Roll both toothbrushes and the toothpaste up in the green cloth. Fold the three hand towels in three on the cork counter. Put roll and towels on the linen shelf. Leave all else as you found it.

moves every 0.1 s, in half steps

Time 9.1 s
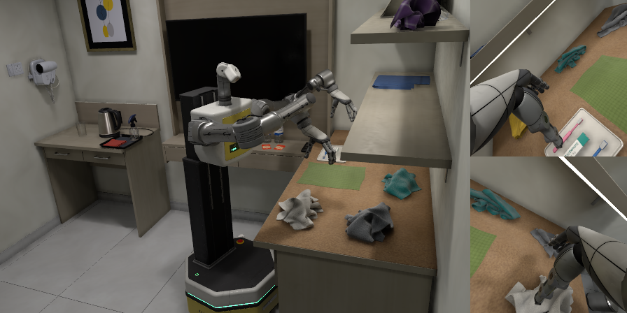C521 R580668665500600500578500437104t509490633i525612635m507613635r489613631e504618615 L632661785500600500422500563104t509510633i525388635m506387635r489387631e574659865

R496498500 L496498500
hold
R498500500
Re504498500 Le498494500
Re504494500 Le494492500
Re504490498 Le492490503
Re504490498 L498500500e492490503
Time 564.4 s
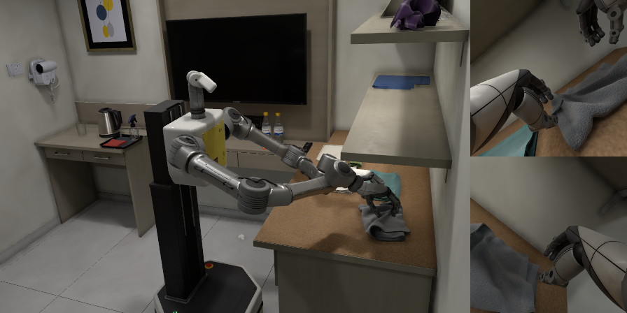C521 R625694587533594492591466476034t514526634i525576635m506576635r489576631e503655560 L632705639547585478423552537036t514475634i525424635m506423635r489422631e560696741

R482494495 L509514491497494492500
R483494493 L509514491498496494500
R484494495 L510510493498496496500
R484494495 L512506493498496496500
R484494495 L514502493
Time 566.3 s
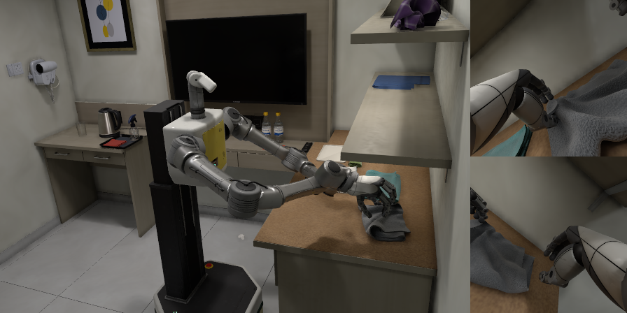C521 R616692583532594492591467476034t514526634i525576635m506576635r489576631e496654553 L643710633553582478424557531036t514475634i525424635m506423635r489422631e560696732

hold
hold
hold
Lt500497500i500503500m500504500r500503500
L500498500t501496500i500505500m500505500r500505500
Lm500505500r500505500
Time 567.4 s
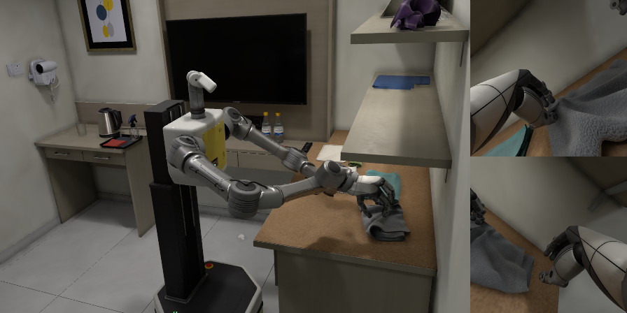C521 R616692583532594492591467476034t514526634i525576635m506576635r489576631e496654553 L643710633553582478424557531018t515468634i525434635m506434635r489433631e560696732

Li500505500m500505500r500505500
Lt501496500i500505500m500505500r500505500
Lt501496500i500505500m500505500r500505500
Li500506500m500506500r500505500
Lt501496501i500506500m500506500r500505500
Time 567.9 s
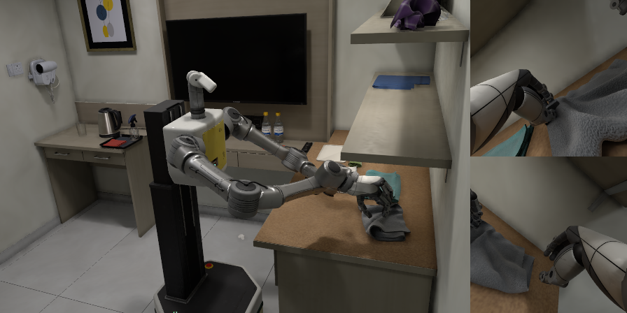C521 R616692583532594492591467476034t514526634i525576635m506576635r489576631e496654553 L643710633553582478424557531005t516463634i525442636m506442636r489441631e560696732

Lt501496500i500506499m500506499r500505500
Lt501494500i499506498m500505499r500505500
Lt501492499r500504500
Lt501491497i498505498
Lt503478492i497512495m499508496
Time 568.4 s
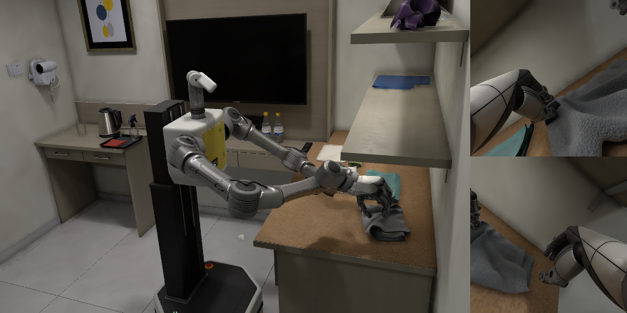C521 R616692583532594492591467476034t514526634i525576635m506576635r489576631e496654553 L643710633553582478424557531000t516462635i525445636m507445637r489448632e560696732

Lt504467486i495519492m499512494
Lt505464483i494520491m499512493
Lt505464483
L498498500t505464483m497513493
L500498498t505464483
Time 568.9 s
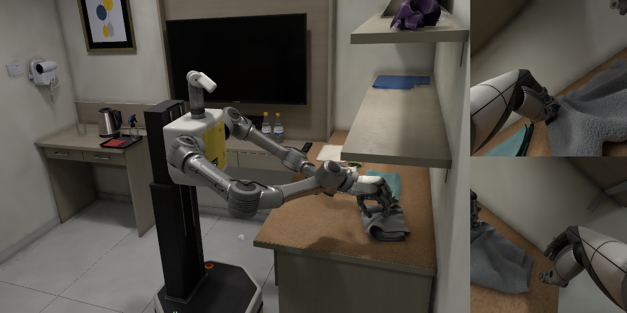C521 R616692583532594492591467476034t514526634i525576635m506576635r489576631e496654553 L643710633553582478424557531000t517461635i526447635m508446637r489449631e560696732

Lt505464483
Lt505464483
L500498500t505464483
Lt505464483
L500498500t505464483
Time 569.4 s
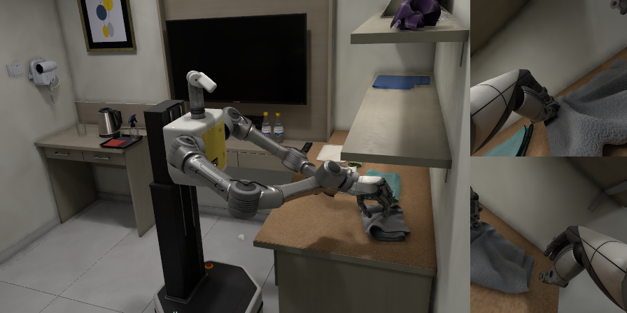C521 R616692583532594492591467476034t514526634i525576635m506576635r489576631e496654553 L643710633553582478424557531000t517461635i526447635m508445637r489449631e560695731

Lt505464483
L498498500t505464483
Lt505464483
Lt505464483
Lt505464483
Lt505464483
Lt505464483
Lt505464483
Lt505464483
Lt505464483
Lt505464483
Lt505464483
Lt505464483
Lt505464483
Lt505464483
L498494502t505464483
L496488504500500502500t505464483
L494480506498500504500t505464483
L495474510496500504500t505464483
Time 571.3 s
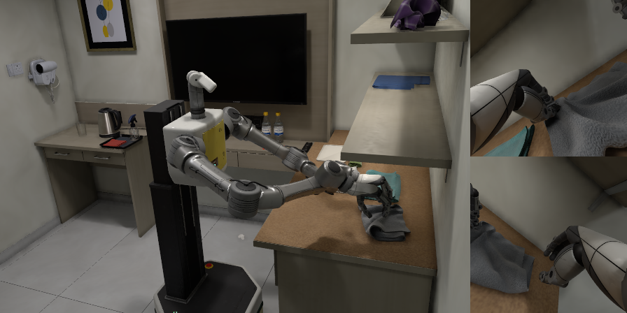C521 R616692583532594492591467476034t514526634i525576635m506576635r489576631e496654553 L643707633551583478423556531000t517461635i526447635m508446637r489449631e560695732

L495468512494500504500t505464483
L493466513494500506500t505464483
L493470511t505464483
L495476508496500504500t505464483
L496486504t505464483
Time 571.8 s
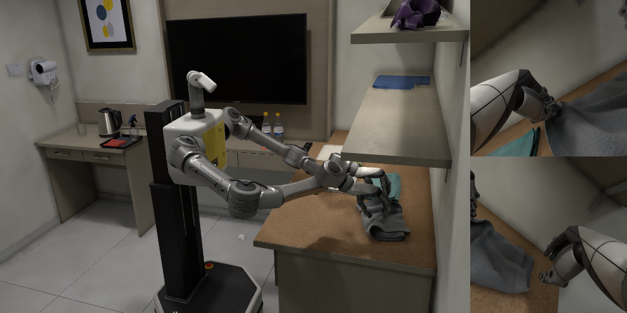C521 R616692583532594492591467476034t514526634i525576635m506576635r489576631e496654553 L642701635548584474421554529000t517461635i526447635m508446637r489449631e562693734

L496492502t505464483
Lt505464483
L498496502t505464483
Lt505464483
Lt505464483
Lt505464483
R496496500500498500500 L496496502t505464483
R484498499500496500500 L490486505498500500500t505464483e504492506
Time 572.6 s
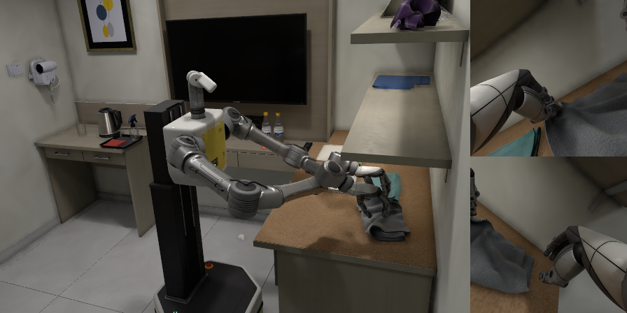C521 R616692583532594492591467477034t514526634i525576635m506576635r489576631e495653553 L641700636548584474421554529000t517461635i526447635m508446637r489449631e562693735

R466498499500492500500 L481472507496500502500t505464483
R444500498500484498500 L465452513494500504500t505464483
R427502495500478498500 L453440516490500505500t505464483
R424504498500476498500 L447434518490500507500t505464483
R426504502502476498500e433486463 L445438518490500507500t505464483
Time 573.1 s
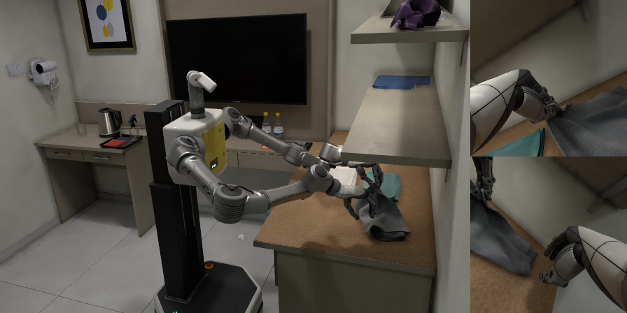C521 R604692582534594495593465488034t514526634i525576635m506576635r489576631e482653544 L634690638545584469419553526000t517461635i526447635m508446637r489449631e563692739

R436504507502476498500e442488470 L447444518490500507500t505464483
R446504508500478500500e452490478 L449452516490502507500t505464483e503494514
R453508510500478500500e461492483 L447458512490502507500t505464483e503494510
R455508509502478498500e461492485 L442460508492502507500t505464483
R455510511502478498500 L440462506493504509500t505464483
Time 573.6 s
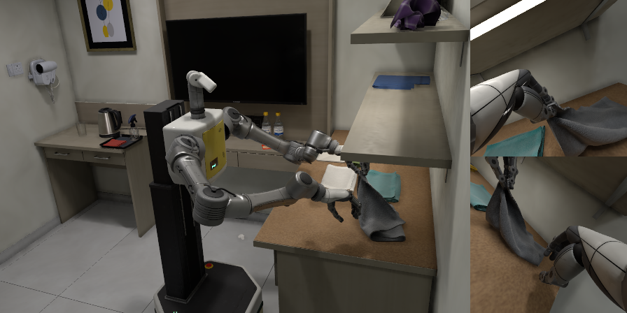C521 R588694584536593504593463508034t514526634i525576635m506576635r489576631e468650538 L619677641540583461416550522000t517461635i526447635m508446637r489449631e563691743

R457510511502478498500 L440460506491504509500t505464483
R459510513502478498500 L440462506490504507500t505464483
R459512513500476498500 L442460508490504507500t505464483
R457512515500474498500 L440458508490504507500t505464483
R455512517502474498500 L439456511488504507500t505464483
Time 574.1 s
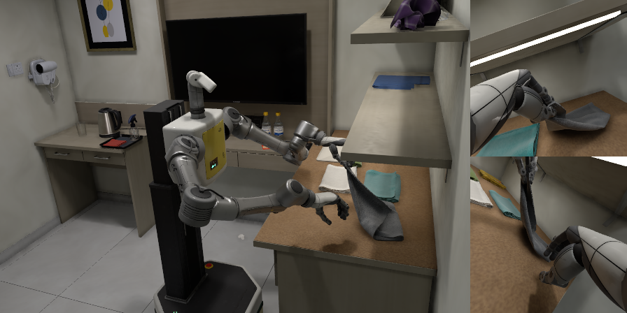C521 R578697587537592511588461527034t514526634i525576635m506576635r489576631e459648535 L603667642533582453414547521000t517461635i526447635m508446637r489449632e562692742

R450516524502470498500 L435452513486504507500t505464483e501498492
R446518530502466498500 L433448515484504507500t505464483e503496490
R448520530502466498500 L433448515484504507500t505464483e503496486
R454518530502468498500 L439454513486504507500t505464483
R464514525502476500500 L453464510490504507500t505464483
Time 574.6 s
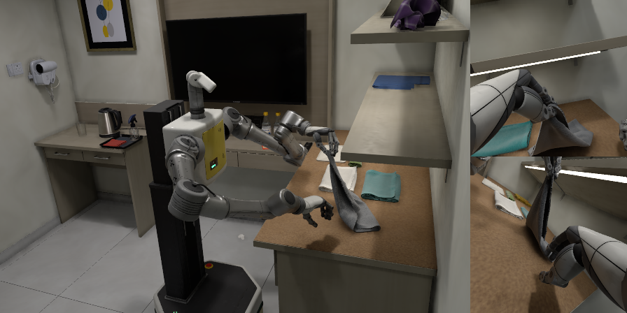C521 R565702594535591523576458550034t514526634i525576635m506576635r489576631e453641534 L586655645527577442412544518000t517461635i526447635m508446637r489449632e563692739

R475510518502484500500 L469474508494504504500t505464483
R487504509502490500500 L482486505496502502500t505464483
Lt505464483
L498498502t505464483
Lt505464483
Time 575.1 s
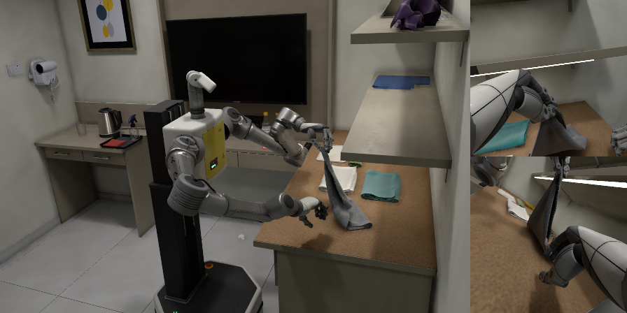C521 R562704596533590527572457555034t514526634i525576635m506576635r489576631e454637534 L582651645524575439411543518000t517461635i526447635m508446637r489449632e563691737

Lt505464483
Lt505464483
R498500504 Lt505464483
Lt505464483
Lt505464483
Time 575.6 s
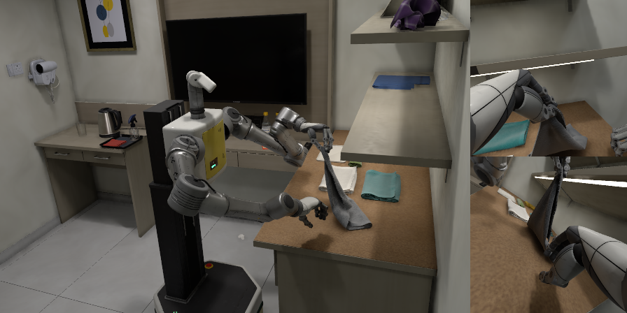C521 R562704597533591527572458555034t514526634i525576635m506576635r489576631e454638534 L582651645524575439411543518000t517461635i526447635m508446637r489449632e563691737

R500498504 Lt505464483
Lt505464483
Lt505464483
R498494502 L498494504t505464483
R498484502e506484502 L498484502t505464483e500486502
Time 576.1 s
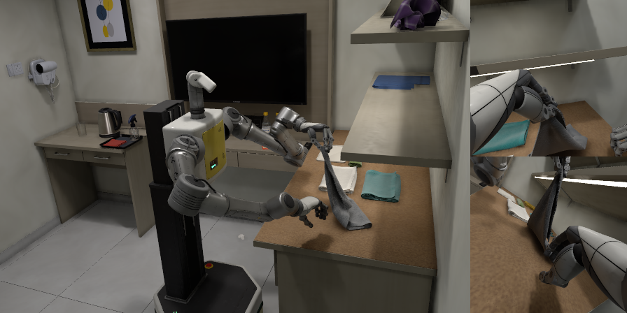C521 R562704597533591527572458555034t514526634i525576635m506576635r489576631e454638534 L582651645524575439411543518000t517461635i526447635m508446637r489449632e563691737

R498468502e506468502 L498470502t505464483e500470504
R498454502e506456502 L498454504t505464483e500458502
R498446502e506446502 L498444504t505464483e504452498
R498446502e506446502 L498444502t505464483e504450496
R498452504e506452502 L498452502t505464483e500456500
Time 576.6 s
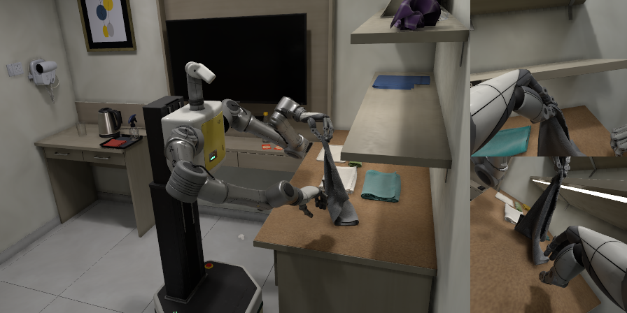C521 R562692596533591527572458555034t514526634i525576635m506576635r489576631e454626534 L582639645524575439412543518000t517461635i526447635m508446637r489449632e564680736

R498452504e506454502 L498454504t505464483e498458502
R498452504e508454501 L498452504t505464483e500456502
R498454502e506456502 L498454502t505464483e500456502
R500454502e506454502 L498454502t505464483e500456502
R500454502e506456502 L498456502t505464483e498458502
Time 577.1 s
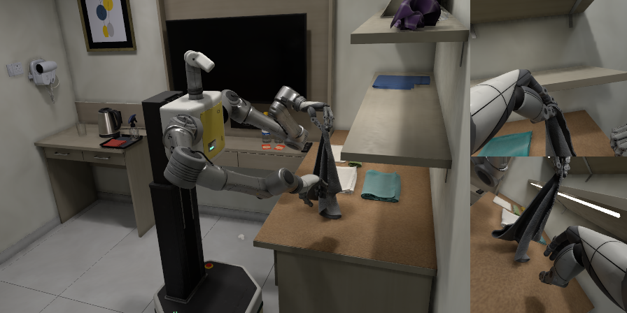C521 R562681596533591527572458555034t514526634i525576635m506576635r489576631e454615534 L582629645524575439411543518000t517461635i526447635m508446637r489449632e564669736

R498456504e506456502 L498456504t505464483e498460502
R498464504e506466502 L498464504t505464483e494466504
R498476504e508478501 L498476504t505464483e494476506
Lt505464483
R498500502 Lt505464483
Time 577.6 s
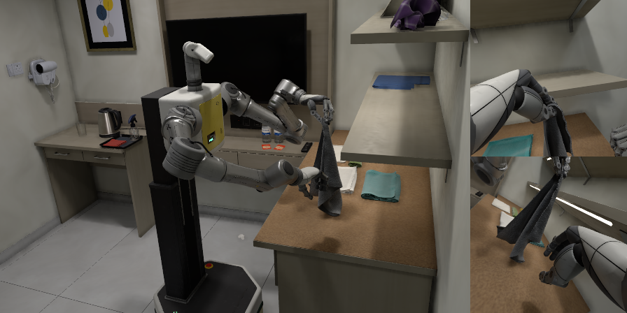C521 R562674597533591527572458555034t514526634i525576635m506576635r489576631e454608534 L582622645524575439411543518000t517461635i526447635m508446637r489449632e563661737

Lt505464483
Lt505464483
Lt505464483
Lt505464483
Lt505464483
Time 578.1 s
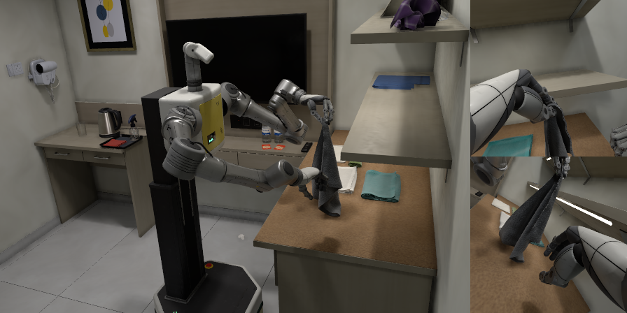C521 R562674597533591527572458555034t514526634i525576635m506576635r489576631e454608534 L582621645524575439411543518000t517461635i526447635m508446637r489449632e563661737

Lt505464483
Lt505464483
Lt505464483
Lt505464483
Lt505464483
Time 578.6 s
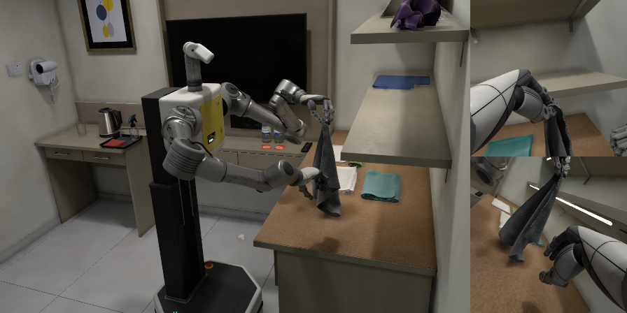C521 R562674597533591527572458555034t514526634i525576635m506576635r489576631e454608534 L582621645524575439411543518000t517461635i526447635m508446637r489449632e563661737

Lt505464483
Lt505464483
Lt505464483
Lt505464483
Lt505464483
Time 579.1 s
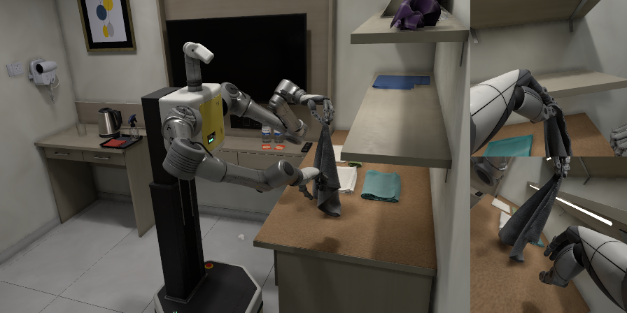C521 R562674597533591527572458555034t514526634i525576635m506576635r489576631e454608534 L582621645524575439411543518000t517461635i526447635m508446637r489449632e563661737

Lt505464483
Lt505464483
Lt505464483
Lt505464483
Lt505464483
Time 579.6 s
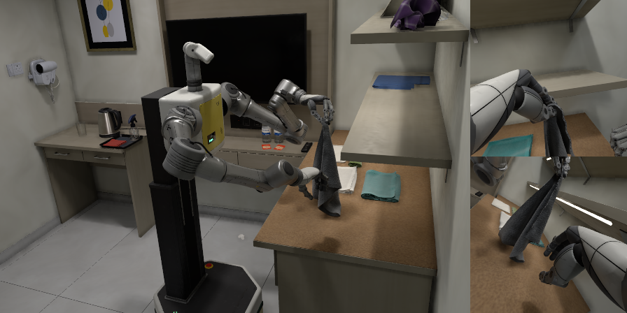C521 R562674597533591527572458555034t514526634i525576635m506576635r489576631e454608534 L582621645524575439411543518000t517461635i526447635m508446637r489449632e563661737

Lt505464483
Lt505464483
Lt505464483
Lt505464483
Lt505464483
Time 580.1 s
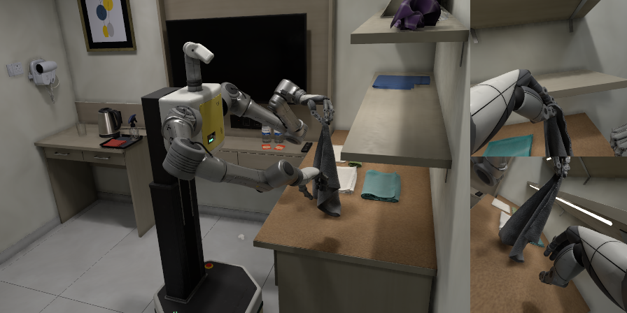C521 R562674597533591527572458555034t514526634i525576635m506576635r489576631e454608534 L582621645524575439411543518000t517461635i526447635m508446637r489449632e563661737

Lt505464483
Lt505464483
Lt505464483
Lt505464483
Lt505464483
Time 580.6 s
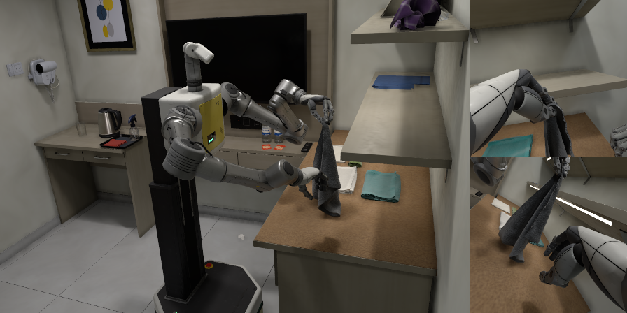C521 R562674597533591527572458555034t514526634i525576635m506576635r489576631e454608534 L582621645524575439411543518000t517461635i526447635m508446637r489449632e563661737

Lt505464483
Lt505464483
Lt505464483
Lt505464483
Lt505464483
Lt505464483
Lt505464483
Lt505464483
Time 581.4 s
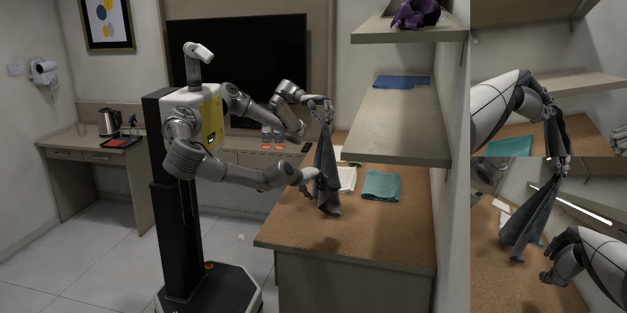C521 R562674597533591527572458555034t514526634i525576635m506576635r489576631e454608534 L582621645524575439411543518000t517461635i526447635m508446637r489449632e563661737

Lt505464483
Lt505464483
Lt505464483
Lt505464483
R498498504500502500500t500502500i500498500m500498500r500498500 Lt505464483
R496498504500504500500t500505499m500499500 Lt505464483
R494498506502506500500t500502500i500499500m500499500r500499500 Lt505464483
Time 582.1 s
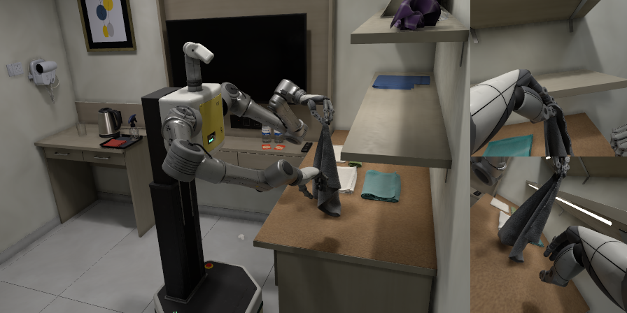C521 R562674597533591526573458554030t515529634i525574635m506574635r489574631e454609534 L582621645524575439411543518000t517461635i526447635m508446637r489449632e563661737

R492500507504512498500t500502500 Lt505464483
R493500509506516498500t500499500i500499500m500499500 L498498502t505464483
R489500509508520497500 Lt505464483
R489498511510524495500 Lt505464483
R487500513510528493500 Lt505464483
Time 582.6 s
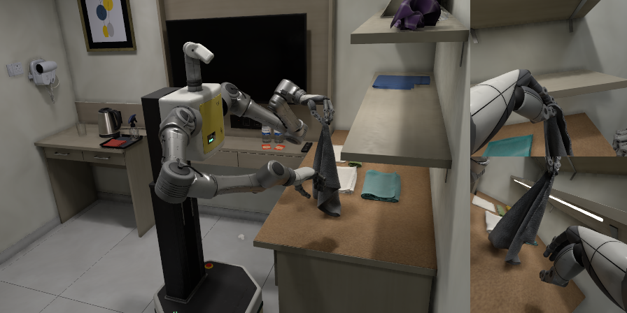C521 R560674598539588526579454540029t515528634i525574635m506574635r489575631e445626534 L582621645524575439411543518000t517461635i526447635m508446637r489449632e563661737

R487500513510530493500 Lt505464483
R487502513512532493500 Lt505464483
R487502515511534491500 Lt505464483
R485502517511538491500 Lt505464483
R485500519509538491500 Lt505464483
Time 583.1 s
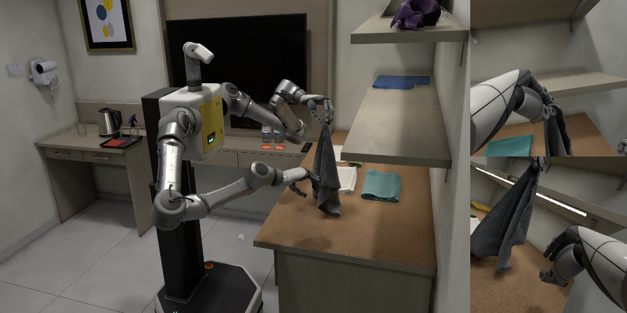C521 R557674601552583521584446508029t515528634i525573635m506574635r489575631e435654542 L582621645524575439411543518000t517461635i526447635m508446637r489449632e563661737

R487500519509536491500 Lt505464483
R489500519509536491500 Lt505464483
R489500519510536493500 Lt505464483
R489500519510534493500 Lt505464483
R491500519508532495500 Lt505464483
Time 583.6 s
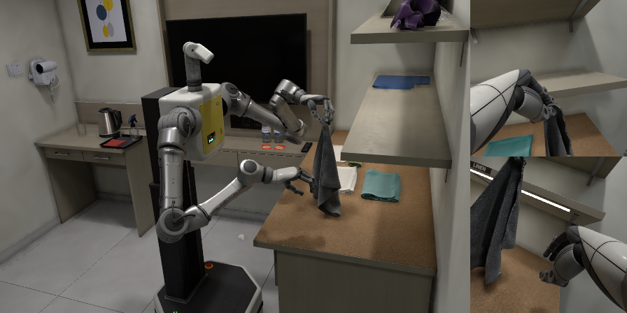C521 R555674604562578510578441477029t515528634i525573635m506574635r489575631e433679559 L582621645524575439411543518000t517461635i526447635m508446637r489449632e563661737

R493500519508530495500 Lt505464483
R495500518508528497500e522548558 Lt505464483
R495500518510526497500e524542554 Lt505464483
R495498516510524497500e524540556 Lt505464483
R495500516512524497500e523540560 Lt505464483
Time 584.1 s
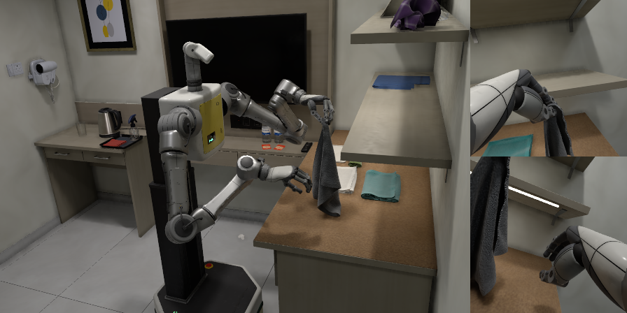C521 R554674607565576502569442456029t515528634i525573635m506574635r489575631e437692575 L582622645524575439411543518000t517461635i526447635m508446637r489449632e563661737

R495498516512524497500 Lt505464483
R495500518512524497500 Lt505464483
R495500518512524497500 Lt505464483
R497500516514524497500 Lt505464483
R497498516514524495500 Lt505464483
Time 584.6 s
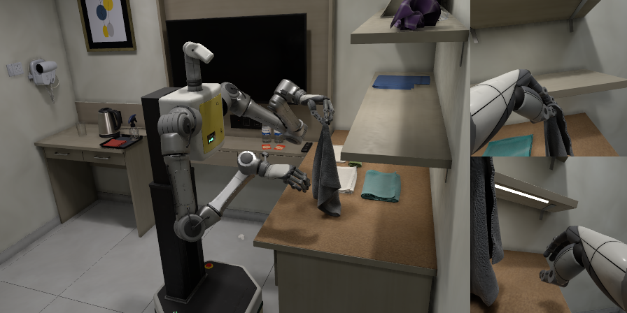C521 R553674611567574496554447434029t515528634i525573635m506574635r489575631e442701592 L582621645524575439411543518000t517461635i526447635m508446637r489449632e563661737

R497498516514524495500 Lt505464483
R497500518514522495500 Lt505464483
R497500518514522493500e518514553 Lt505464483
R497500518514522493500e519508541 Lt505464483
R497500516514522493500e526502522 Lt505464483
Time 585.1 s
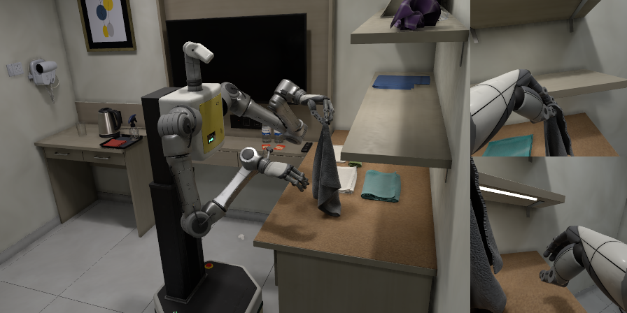C521 R553674615570571491536454419029t515528634i525573635m506574635r489575631e447705606 L582621646524575439411543518000t517461635i526447635m508446637r489449632e563661737

R499500516513520491500e531498510 Lt505464483
R499500518513520491500e532496504 Lt505464483
R499500518513520491500e531496512 Lt505464483
R499500518511520491500 Lt505464483
R501500516511518491500 Lt505464483
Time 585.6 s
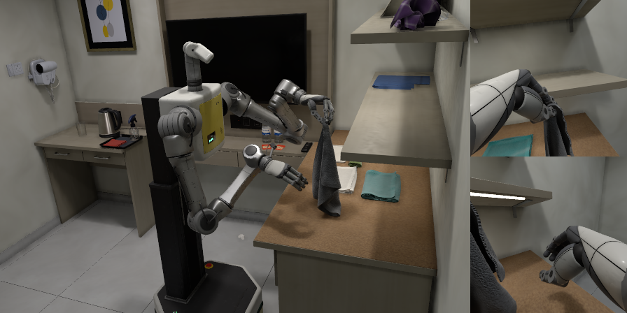C521 R553675619574566486517461409029t515528634i525573635m506574635r489575631e453705610 L582621645524575439411543518000t517461635i526447635m508446637r489449632e563661737

R501500518511518491500 Lt505464483
R501500516511518491500 Lt505464483
R503500516511518489500 Lt505464483
R503500516509518489500 Lt505464483
R505500518511516489500 Lt505464483
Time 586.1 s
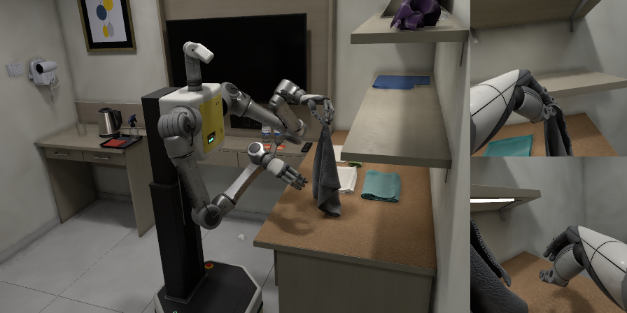C521 R555675623577561480499470405029t515528634i525573635m506574635r489575631e456706622 L582621646524575439411543518000t517461635i526447635m508446637r489449632e563661737

R505500518513514489500 Lt505464483
R507500518513514487500e516496531 Lt505464483
R507502519513514487500e520496521 Lt505464483
R508500521513512487500e527494506 Lt505464483
R508500521513510487500e530492494 Lt505464483
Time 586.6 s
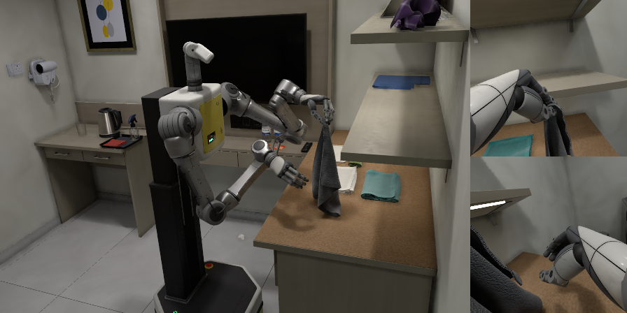C521 R557675628581554477485482403029t515528634i525573635m506574635r489575631e461705629 L582621646524575439411543518000t517461635i526447635m508446637r489449632e563661737

R510500521513508485500e529490486 Lt505464483
R509502519513508485500e523492492 Lt505464483
R507502519511506485500e516494501 Lt505464483
R507500519509504485500e512496503 Lt505464483
R507500518509504487500e512496499 Lt505464483
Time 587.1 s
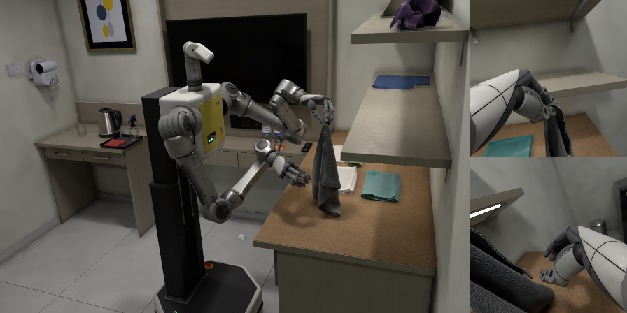C521 R560675633586545477478494403029t515528634i525573635m506574635r489575631e466703628 L582621646524575439411543518000t517461635i526447635m508446637r489449632e563661737

R507502516507504487500e514496497 Lt505464483
R505500514505502490500e512496495 Lt505464483
R505500512503502492500 Lt505464483
R503500508504500494500 Lt505464483
R500500506502500494500 Lt505464483
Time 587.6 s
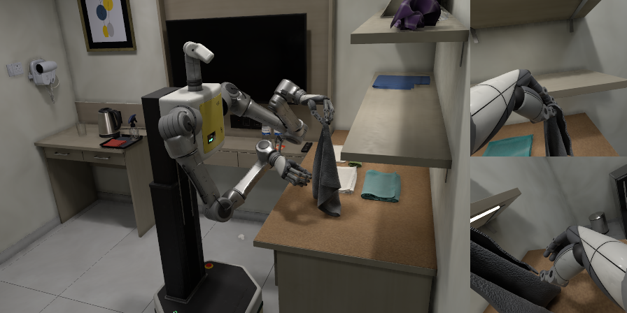C521 R562676636589539477475500403029t515528634i525573635m506574635r489575631e468702628 L582621646524575439411543518000t517461635i526447635m508446637r489449632e563661737

Lt505464483
Lt505464483
Lt505464483
Lt505464483
Lt505464483
Lt505464483
Lt505464483
R496498496 Lt505464483
Lt505464483
Lt505464483
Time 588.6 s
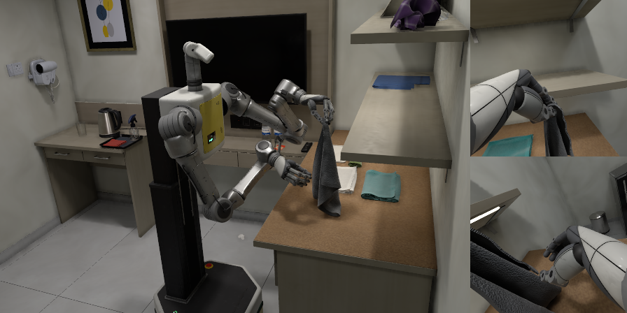C521 R562676636589538477475500403029t515528634i525573635m506574635r489575631e467703628 L582621646524575439411543518000t517461635i526447635m508446637r489449632e563661737

Lt505464483
Lt505464483
R500498498 Lt505464483
R504500494 Lt505464483
R507500489 Lt505464483
R513502485 Lt505464483
R519502483 Lt505464483
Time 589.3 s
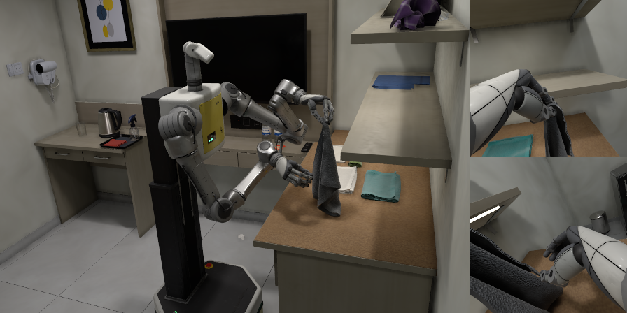C521 R564676635589538477475500403029t515528634i525573635m506574635r489575631e468702627 L582621646524575439411543518000t517461635i526447635m508446637r489449632e563661737

R521504480 Lt505464483
R519504483 Lt505464483
R514502493 Lt505464483
R510502501 Lt505464483
R510502505 Lt505464483
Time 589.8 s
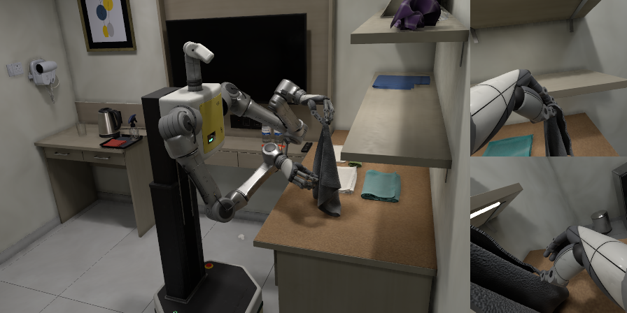C521 R569677632589538477475500403029t515528634i525573635m506574635r489575631e470702626 L582621646524575439411543518000t517461635i526447635m508446637r489449632e563661737

R510502505e514494499 Lt505464483
R510500503 Lt505464483
R510500499 Lt505464483
R512500497 Lt505464483
R512500495 Lt505464483
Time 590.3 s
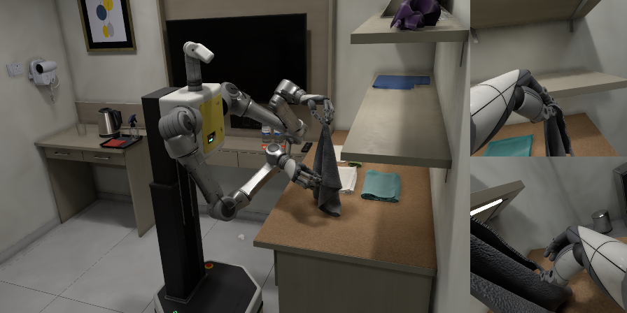C521 R573678632589538477475500403029t515528634i525573635m506574635r489575631e473700626 L582621646524575439411543518000t517461635i526447635m508446637r489449632e563661737

R512498493 Lt505464483
R511498491 Lt505464483
R511500491 Lt505464483
R511500491 Lt505464483
R509500491 Lt505464483
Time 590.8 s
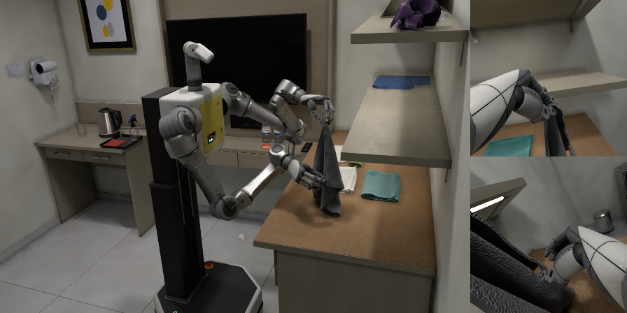C521 R576678630590538477475500403029t515528634i525573635m506574635r489575631e475700625 L582621646524575439411543518000t517461635i526447635m508446637r489449632e563661737

R506498494 Lt505464483
Lt505464483
R498498498 Lt505464483
Lt505464483
Lt505464483
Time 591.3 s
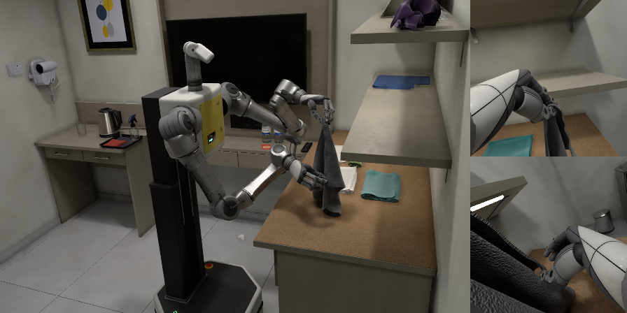C521 R577678629589538477475500403029t515528634i525573635m506574635r489575631e475699625 L582621646524575439411543518000t517461635i526447635m508446637r489449632e563661737

Lt505464483
Lt505464483
Lt505464483
R498498500500498500500 Lt505464483
R498498500500494500500 Lt505464483
R500498498500490500500 Lt505464483
